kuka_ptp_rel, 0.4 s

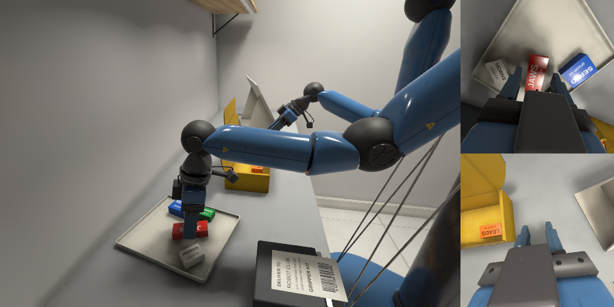R joints 13 -12 124 9 -72 -13, 492 -278 98, 67 0 -74, 0 -100 0, 34. L joints 1 35 60 -3 -86 18, 674 234 34, 16 5 -99, 31 -95 0, 61. Torso joints 676. Base. Camera 502 624 423, 16 -89 -44, -98 -18 0

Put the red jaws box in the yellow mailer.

R: PTP_REL {A1 -0.04, A2 0.06, A3 -0.07, A4 -0.03, A5 0.00, A6 0.03}
L: PTP_REL {A1 0.04, A2 0.21, A3 -2.00, A4 0.00, A5 1.76, A6 0.06}
